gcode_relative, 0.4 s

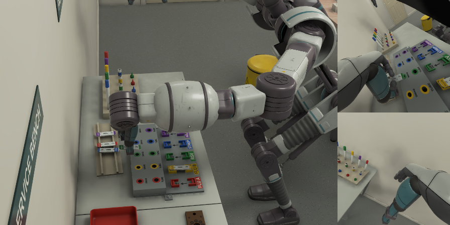R 659 -160 284, 0 0 -100, 100 0 0, 119, tips 21 -14 152, 30 130 154, 6 130 155. L 778 565 76, 0 1 -100, -11 99 1, 6, tips 24 -38 134, 27 -73 136, 9 -54 80. Camera 792 1739 1014, -10 -82 -57, -99 11 1

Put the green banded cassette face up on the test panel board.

T2 G91 G1 X-89.6 Y-11.8 Z-2.2 A-0.4 B-0.2 C-1.7 S0.0
